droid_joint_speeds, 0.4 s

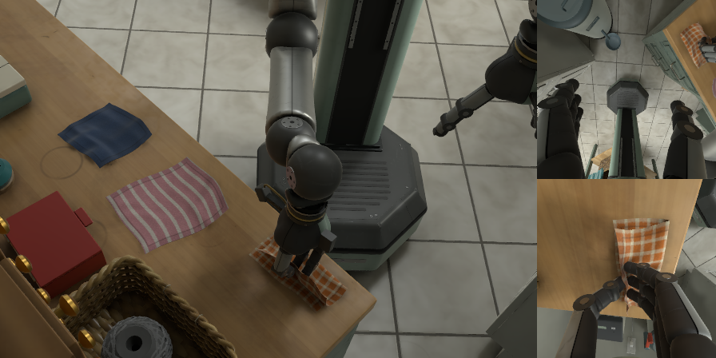R joints 34 -1 3 73 -24 -101 -118, 666 -224 840, 11 -5 -99, -76 64 -11, 0, tips 0 -9 145, 23 6 147, 0 9 148, -23 5 146. L joints 123 11 -119 89 -69 33 -104, 557 53 1080, 0 0 -100, 0 -100 0, 126, tips 0 76 145, 23 -74 147, 0 -74 147, -23 -74 147. Torso joints 757. Camera 1133 -310 1740, -58 4 -81, 0 100 5

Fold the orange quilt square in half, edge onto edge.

[0.05, -0.23, 0.58, 0.11, -0.04, -0.12, -0.27, 0.80, 0.000, -0.028, 0.000, 0.000, 0.024, 0.000, 0.000, 0.033, 0.003, 0.000, 0.029, 0.000, 0.00, 0.00, 0.00, 0.00, 0.00, 0.00, 0.00, 0.00, 0.000, 0.000, 0.000, 0.000, 0.000, 0.000, 0.000, 0.000, 0.000, 0.000, 0.000, 0.000, 0.000]
